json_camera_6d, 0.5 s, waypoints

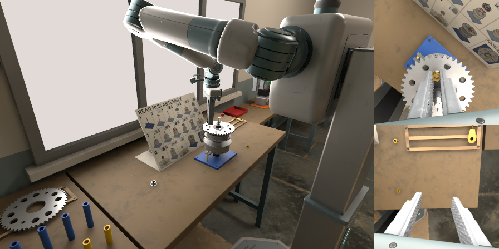R 411 -212 1204, -1 92 40, 78 -24 58, 56. L 109 -16 993, 0 92 40, -14 -39 91, 13. Base. Camera 579, 1 -92 -40
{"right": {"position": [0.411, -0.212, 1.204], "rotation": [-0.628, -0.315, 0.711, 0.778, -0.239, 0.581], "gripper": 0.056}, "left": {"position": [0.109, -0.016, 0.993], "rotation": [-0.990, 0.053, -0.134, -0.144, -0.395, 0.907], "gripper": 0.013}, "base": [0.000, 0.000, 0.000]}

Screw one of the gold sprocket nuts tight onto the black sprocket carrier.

{"right": {"position": [0.411, -0.212, 1.204], "rotation": [-0.628, -0.315, 0.711, 0.778, -0.239, 0.581], "gripper": 0.056}, "left": {"position": [0.109, -0.003, 0.999], "rotation": [-0.990, 0.053, -0.134, -0.144, -0.396, 0.907], "gripper": 0.000}, "base": [0.000, 0.000, 0.000]}
